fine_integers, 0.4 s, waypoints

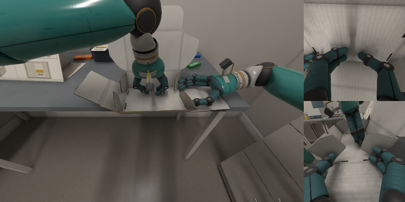R 462 -122 790, -4 96 -27, 100 3 -2, 84, tips 0 -54 144, 12 52 146, -12 44 147. L 483 1 779, 27 -7 -96, -1 100 -8, 24, tips 0 17 142, 12 -23 144, -12 -26 146. Base. Head 0 45. Camera 188 -1 1019, 71 0 -70, 0 -100 0
46202,-12223,78967,-13910,-14095,-10253,8433,0,-5378,14402,1151,5153,14646,-1151,4378,14703,48272,136,77856,-356,28641,-1115,2416,0,1702,14192,1152,-2268,14361,-1152,-2579,14633,0,0,0,-7,7831

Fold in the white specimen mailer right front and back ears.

46140,-8564,79022,-13894,-14109,-10229,8431,0,-5412,14454,1152,4996,14553,-1151,4487,14718,48158,694,76605,-385,28720,-862,3531,0,2611,14574,1152,-2571,14634,-1151,-2534,14658,5,-9,-2,-12,7825
